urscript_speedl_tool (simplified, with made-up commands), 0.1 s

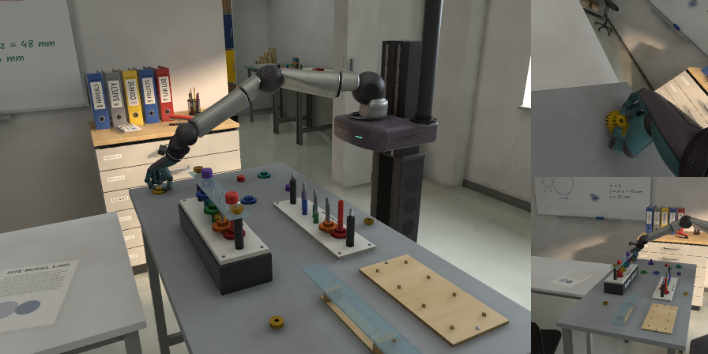R -394 529 1371, -4 99 -10, -92 0 39, 12, tips 17 27 106, 18 64 107, 7 44 72, -10 40 64, -21 39 58. Base. Camera 532, -1 34 94, 100 4 0

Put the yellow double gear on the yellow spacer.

speedl(in_tool([0.007, -0.001, -0.063, 0.00, 0.00, 0.00]), a=5)
rq_move(255)
set_thumb([0.005, 0.016, -0.005])
set_index([0.001, -0.010, 0.003])
set_middle([0.000, 0.000, -0.012])
set_ring([0.000, 0.000, -0.013])
set_little([0.000, 0.000, 0.000])
set_base([0.000, 0.000, 0.00])
